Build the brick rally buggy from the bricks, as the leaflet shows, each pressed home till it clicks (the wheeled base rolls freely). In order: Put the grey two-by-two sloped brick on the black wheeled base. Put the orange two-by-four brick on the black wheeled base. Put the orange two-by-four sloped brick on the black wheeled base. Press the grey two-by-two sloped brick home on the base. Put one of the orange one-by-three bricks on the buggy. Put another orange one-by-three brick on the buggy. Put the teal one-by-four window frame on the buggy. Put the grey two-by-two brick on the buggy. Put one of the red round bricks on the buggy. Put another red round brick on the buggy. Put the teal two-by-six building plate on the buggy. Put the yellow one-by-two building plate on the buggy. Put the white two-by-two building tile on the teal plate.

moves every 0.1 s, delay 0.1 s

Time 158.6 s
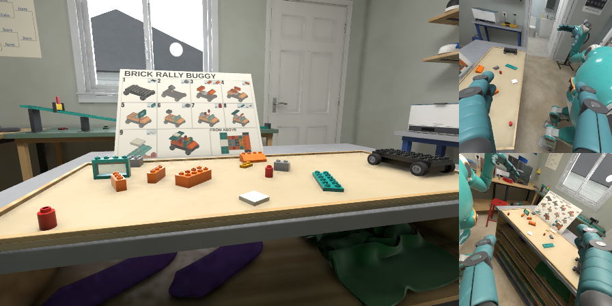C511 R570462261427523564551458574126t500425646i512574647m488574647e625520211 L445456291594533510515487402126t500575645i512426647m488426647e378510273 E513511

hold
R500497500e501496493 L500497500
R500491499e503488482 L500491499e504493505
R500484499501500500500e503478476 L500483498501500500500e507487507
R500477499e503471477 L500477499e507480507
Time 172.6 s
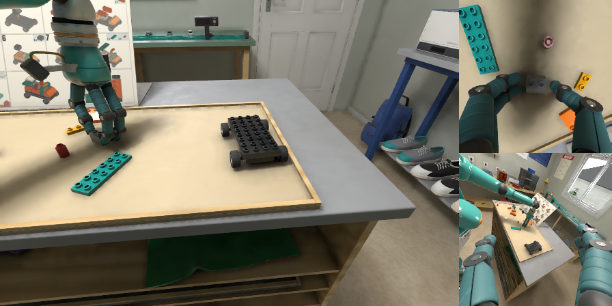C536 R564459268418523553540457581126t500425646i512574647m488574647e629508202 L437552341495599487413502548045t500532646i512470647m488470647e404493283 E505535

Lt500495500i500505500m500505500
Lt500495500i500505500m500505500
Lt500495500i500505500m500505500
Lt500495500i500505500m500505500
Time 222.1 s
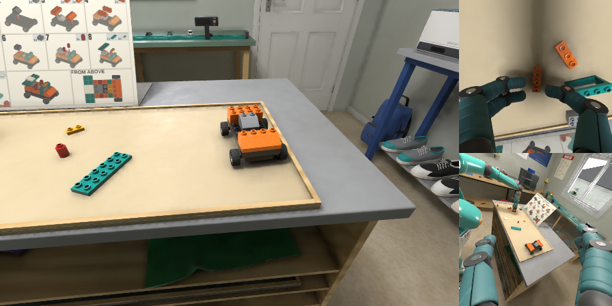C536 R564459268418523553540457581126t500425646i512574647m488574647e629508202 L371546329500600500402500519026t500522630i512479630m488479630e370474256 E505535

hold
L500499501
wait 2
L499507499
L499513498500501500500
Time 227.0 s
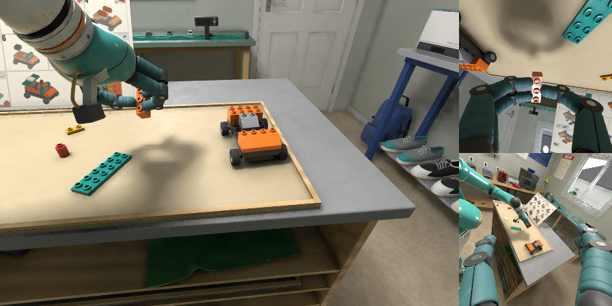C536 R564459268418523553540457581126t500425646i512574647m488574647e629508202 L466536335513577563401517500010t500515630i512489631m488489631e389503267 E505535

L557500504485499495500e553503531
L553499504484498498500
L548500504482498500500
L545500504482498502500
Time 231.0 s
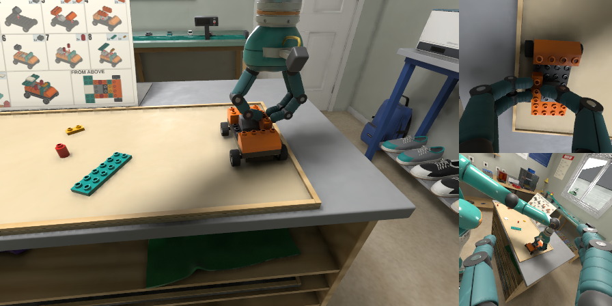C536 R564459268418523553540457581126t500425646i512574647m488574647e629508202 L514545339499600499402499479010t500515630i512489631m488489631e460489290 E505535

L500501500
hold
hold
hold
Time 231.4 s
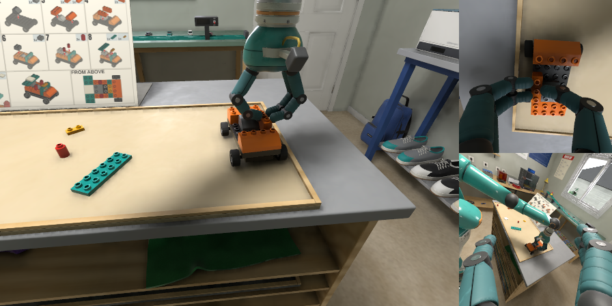C536 R564459268418523553540457581126t500425646i512574647m488574647e629508202 L514545339499600499402499479010t500515630i512489631m488489631e460489290 E505535

hold
hold
L500503500
L500506500
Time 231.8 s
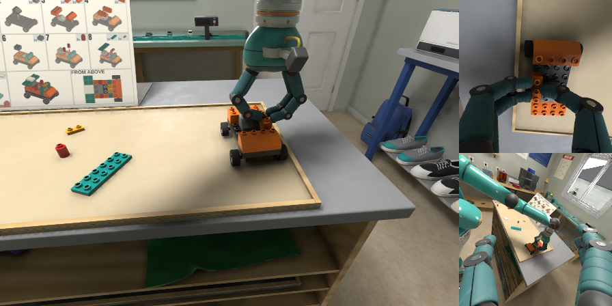C536 R564459268418523553540458581126t500425646i512574647m488574647e629508202 L514545339499600499402499479010t500515630i512489631m488489631e460489290 E505535

L500507500
L500507500
L500507500
L500507500
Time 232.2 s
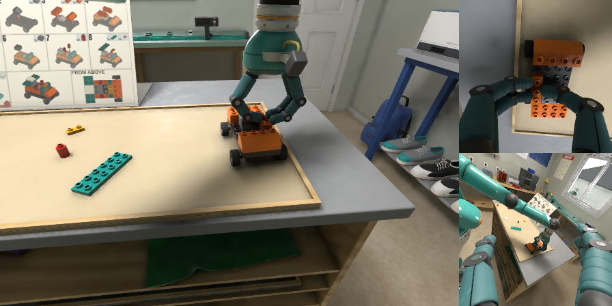C536 R564459268418523553540457581126t500425646i512574647m488574647e629509202 L515546339499600499402499479010t500516629i512489630m488489630e460490289 E505535

L500508500
L500508500
hold
hold
L500504500
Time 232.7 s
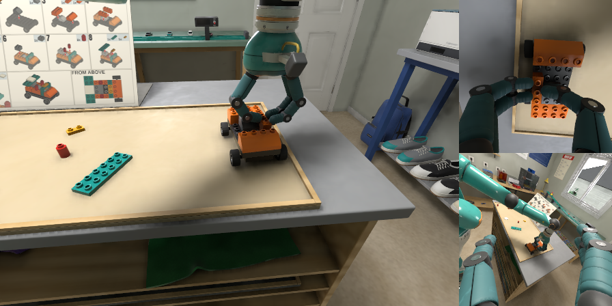C535 R564459268418523553540458581126t500425646i512574647m488574647e629509202 L515547339499600499402499479010t500516629i512489629m488489629e460490290 E505535

L500501500t500498501i500501500m500501500
L500501500t500499500
L500501500t500501500i500499500m500499500
Lt500503500i500498500m500498500
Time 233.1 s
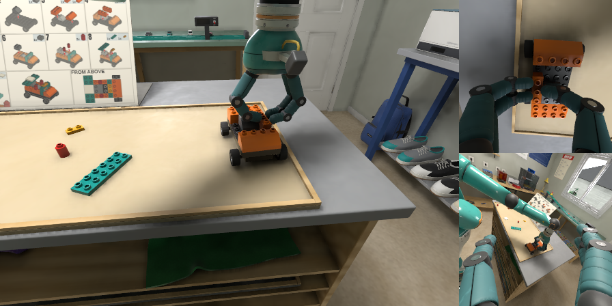C536 R564459268418523553540458581126t500425646i512574647m488574647e629508202 L514546339499600499402499479010t500516629i512489630m488489630e460490290 E505535

Lt500504500i500496500m500496500
hold
Lt500501500i500496500m500496500
Li500496500m500496500
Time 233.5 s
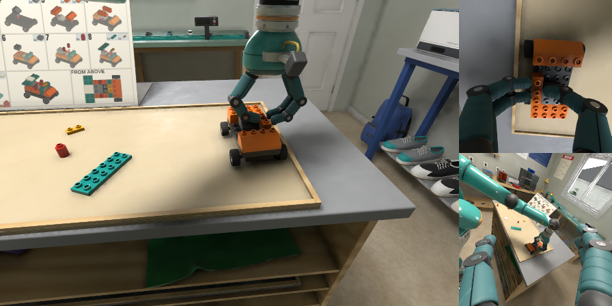C536 R564459268418523553540457581126t500425646i512574647m488574647e629508202 L514546339499600499402499479017t500520629i512486630m488486630e460490289 E505535

Lt500499500
Li500498501m500498501
hold
hold
L497493499501500499500
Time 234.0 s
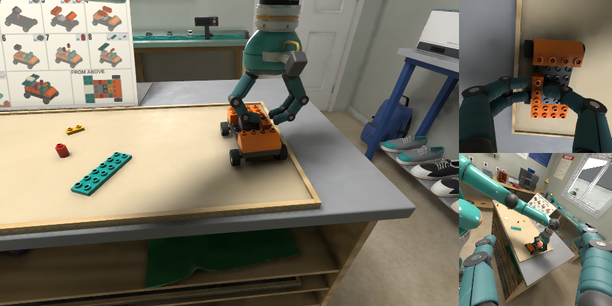C536 R564459268418523553540457581126t500425646i512574647m488574647e629508202 L514546339499600499402499479020t500519629i512482631m488482631e460490289 E505535

L493486499503501498500
L486487499509505496500
L482492497514509494500
L478494496515511493500t500501501i500499500m500499500
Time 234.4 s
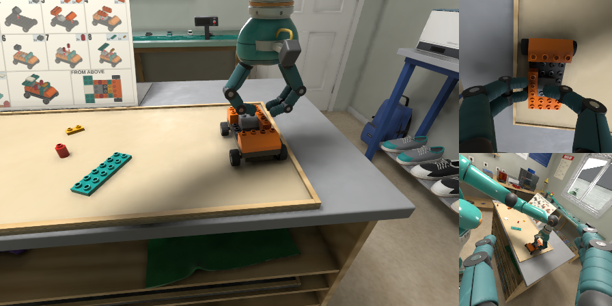C536 R564459268418523553540457581126t500425646i512574647m488574647e629508202 L510542339504600509401505484020t500519629i512482631m488482631e445494290 E505535

L471494496519515494500t500503501i500497500m500497500
L463496494524519496500t500503500
L457497492526521500500
L454497492525522504500
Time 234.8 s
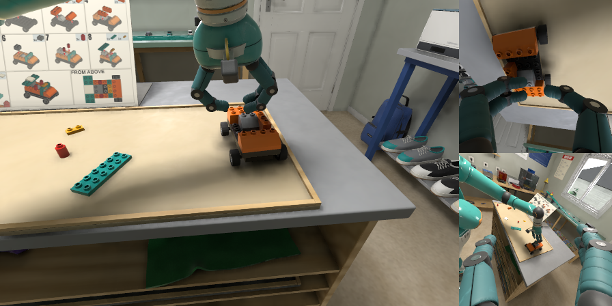C536 R564459268418523553540457581126t500425646i512574647m488574647e629508202 L499540337514593533401513507024t500521630i512480631m488480631e425499287 E505535

L452498492523522509500
L451499492521520513500
L450499493518519518500
L448500494515518521500e457476478
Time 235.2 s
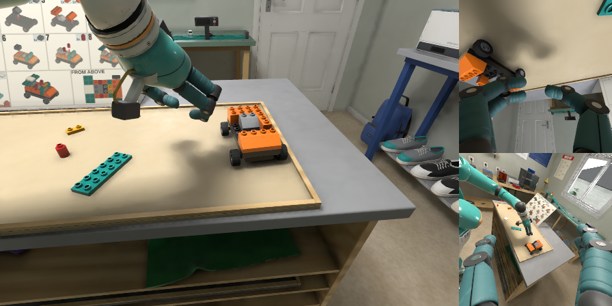C536 R564459268418523553540457581126t500425646i512574647m488574647e629509202 L478538334519579558409492540026t500522629i512479631m488479631e397498276 E505535

L448500499510517524500e464470481
L448500505507517526500e471469484
L448499507504516526500e475468485
L447502504502515527500e478470484
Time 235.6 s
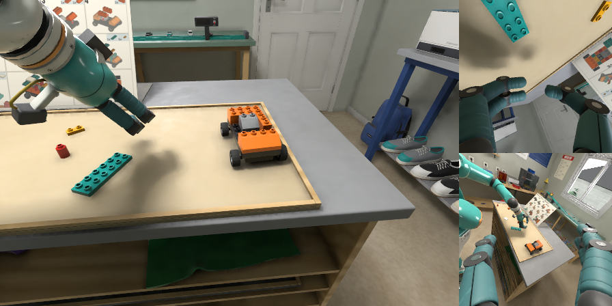C536 R564459268418523553540457581126t500425646i512574647m488574647e629509202 L455538334509573568432455558026t500522629i512479631m488479631e381486267 E505535

L446500503501515527500e480470482
L445501500499515527500e482472481
L446501497498515526500e483474480
L446500495497515526500e485475479
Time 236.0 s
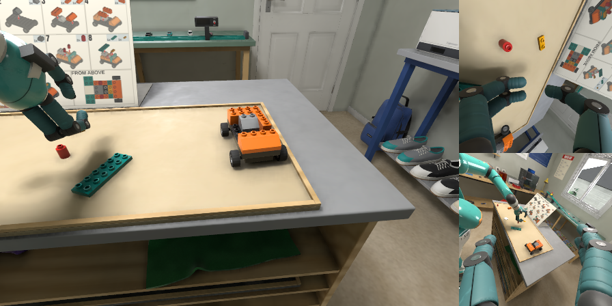C536 R564460268418523553540457581126t500425646i512574647m488574647e629509202 L431538335496573568470434569026t500522629i512479631m488479631e372474260 E505535

L446501492496516526500e487475478
L447501489494516526500
L450502483491516525500
L452501478487517523500
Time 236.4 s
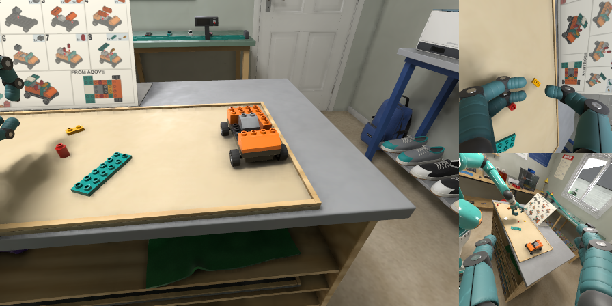C536 R564459268418523553540458581126t500425646i512574647m488574647e629509202 L404538330481574565519438576026t500522629i512479631m488479631e365460247 E505535

L453501481483518520500
L452501488479519517500
L453502494477519513500
L457503497476519508500
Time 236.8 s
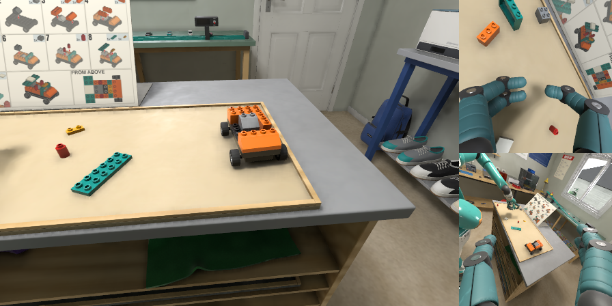C536 R564459268418523553540457581126t500425646i512574647m488574647e629509202 L386539323476582552550465579026t500522629i512479631m488479631e363453240 E505535

L462503497477519503500
L465503497477519499500
L468504498478518496500
L473506499479517493500
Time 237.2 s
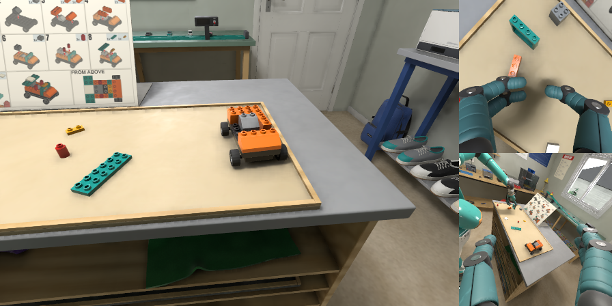C536 R564459268418523553540457581126t500425646i512574647m488574647e629509202 L368540321482594528573494568026t500522629i512479631m488479631e363451240 E505535

L476508499480515491500
L483511499485510492500
L490513499491506495500
L494510499496503498500
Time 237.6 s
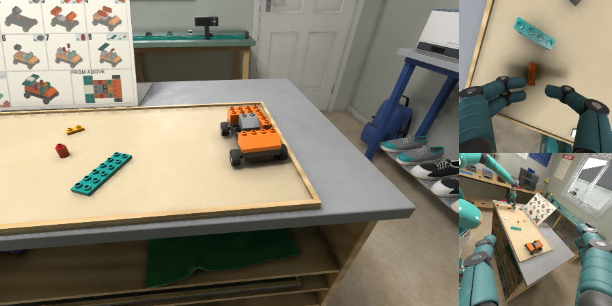C536 R564459268418523553540458581126t500425646i512574647m488574647e629508202 L359543320498600503585500553026t500522629i512479631m488479631e366458249 E505535

L498506499
hold
L500501500
hold
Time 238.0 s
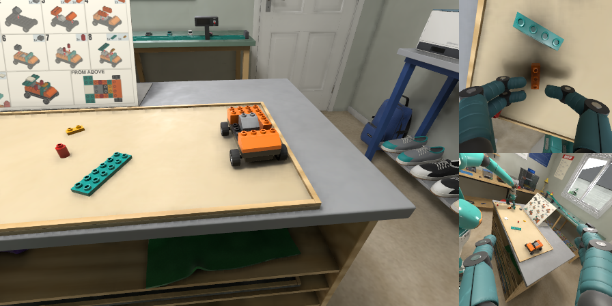C536 R564459268418523553540457581126t500425646i512574647m488574647e629508202 L357546319500600500586500550026t500522629i512479631m488479631e367461251 E505535

hold
hold
L499506499500499500500
L499513498
L499515498500499499500
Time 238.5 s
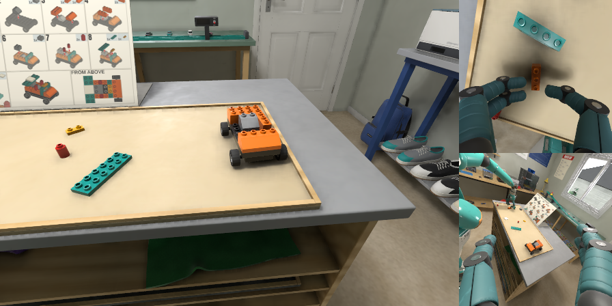C536 R564459268418523553540457581126t500425646i512574647m488574647e629508202 L357548319500600500586500551026t500522629i512479631m488479631e367461251 E505535

L500513499
L500509500
L500506500
L500503500
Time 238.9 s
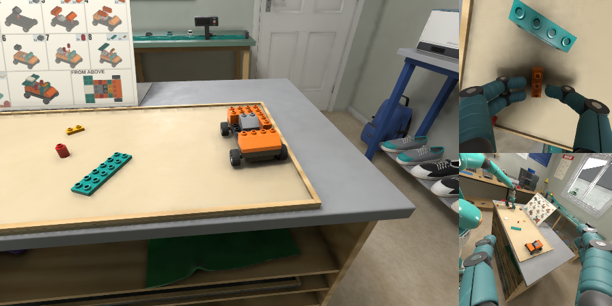C536 R564459268418523553540457581126t500425646i512574647m488574647e629508202 L357553319501600500586500552026t500522629i512479631m488479631e367464252 E505535

hold
hold
L500500500t500493500i500505500m500505500
hold
Li500505500m500505500
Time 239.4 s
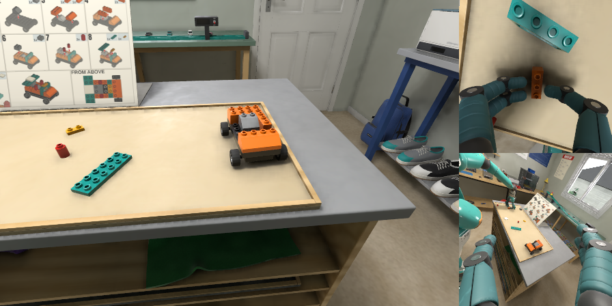C536 R564459268418523553540457581126t500425646i512574647m488574647e629508202 L357554319500600500586500552021t500519629i512481631m488481631e367464252 E505535

Lt500497500i500505500m500505500
Lt500503500i500505500m500505500
Li500505500m500505500
Li500505500m500505500
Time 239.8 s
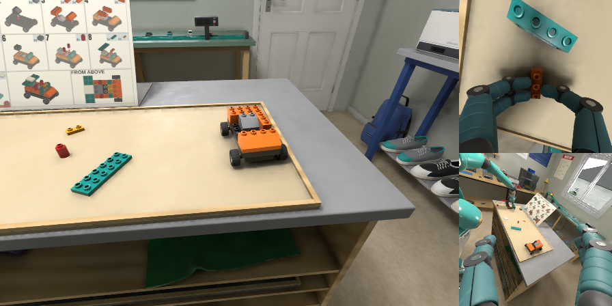C536 R564459268418523553540457581126t500425646i512574647m488574647e629508202 L357554319500600500586500552013t500517629i512487631m488487631e367464252 E505535

Li500505500m500505500
Li500500499m500505500
Lt500497499i500501499m500501499
Lt500496499m500499499
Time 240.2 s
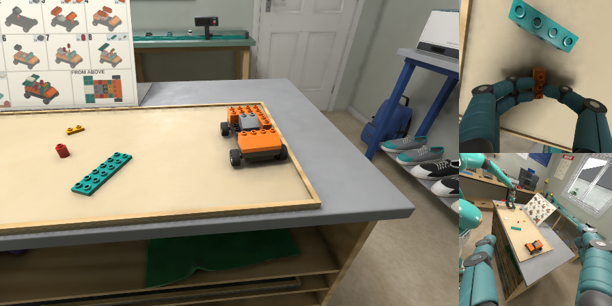C536 R564459268418523553540457581126t500425646i512574647m488574647e629508202 L357553319500600500586500552011t500519630i512490630m488491631e367464252 E505535

hold
Lm500501499
Li500502499m500502499
hold
L500499500
